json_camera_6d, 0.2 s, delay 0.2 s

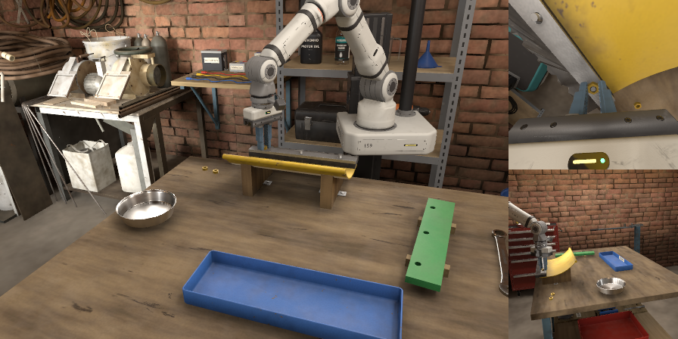R 30 -74 1169, 5 90 43, -79 29 -53, 16. Base. Camera 529, -4 -90 -43
{"arm": {"position": [0.030, -0.074, 1.169], "rotation": [0.605, 0.317, -0.730, -0.795, 0.293, -0.531], "gripper": 0.016}, "base": [0.000, 0.000, 0.000]}

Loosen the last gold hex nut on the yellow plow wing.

{"arm": {"position": [0.029, -0.075, 1.168], "rotation": [0.999, -0.043, -0.014, 0.006, 0.427, -0.904], "gripper": 0.008}, "base": [0.000, 0.000, 0.000]}
